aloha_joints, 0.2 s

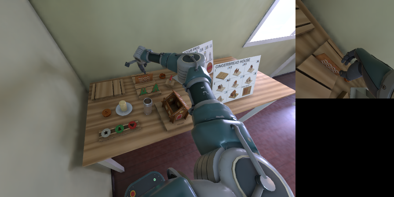R joints 92 33 -105 53 64 -55 31, 764 -316 139, -3 -32 -95, 100 -8 -1, 25, tips 14 27 125, 24 66 126, 6 66 126, -10 40 66, -21 39 59. Torso joints 740. Base. Head -26 49. Camera 126 -38 599, 59 -29 -75, -44 -90 0
[1.602, 0.583, -1.827, 0.922, 1.117, -0.962, 0.541, 0.26, 0.014, 0.027, 0.125, 0.024, 0.066, 0.126, 0.006, 0.066, 0.126, -0.010, 0.040, 0.066, -0.021, 0.039, 0.059, 0.740, 0.000, 0.000, 0.000, -0.458, 0.850]

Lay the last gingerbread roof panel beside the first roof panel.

[1.573, 0.553, -1.823, 0.871, 1.091, -0.941, 0.600, 0.26, 0.015, 0.026, 0.125, 0.023, 0.066, 0.126, 0.006, 0.066, 0.126, -0.010, 0.041, 0.066, -0.021, 0.039, 0.059, 0.740, 0.000, 0.000, 0.000, -0.457, 0.850]
